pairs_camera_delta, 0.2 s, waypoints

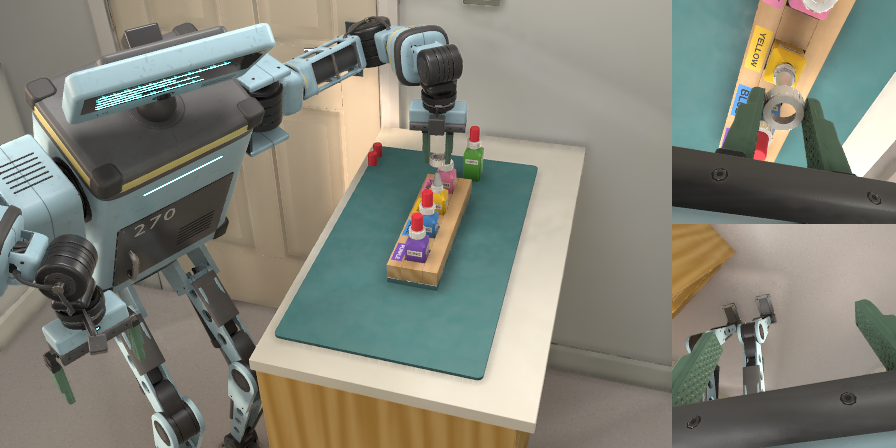R -352 226 1199, 7 80 60, -73 45 -51, 110. L 210 -140 1636, 6 79 61, 98 7 -19, 32. Base. Camera 1074, -6 -80 -60

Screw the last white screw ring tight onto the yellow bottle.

L: position x=+1 y=+9 z=+8 rotation rx=+0.0 ry=+0.1 rz=+0.0 grip=-5
